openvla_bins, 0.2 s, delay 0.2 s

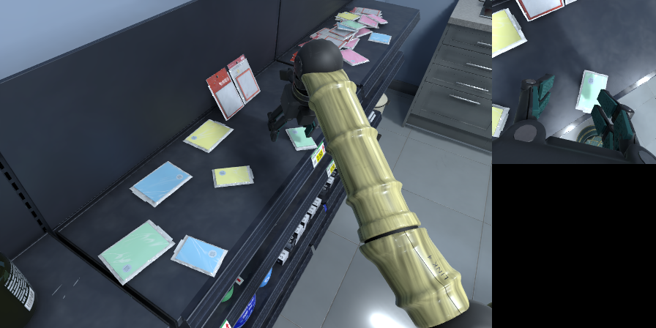R 109 -88 812, -10 42 90, 98 -12 17, 77. Camera 555, 3 -72 -69

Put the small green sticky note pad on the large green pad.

141 121 142 128 125 124 174
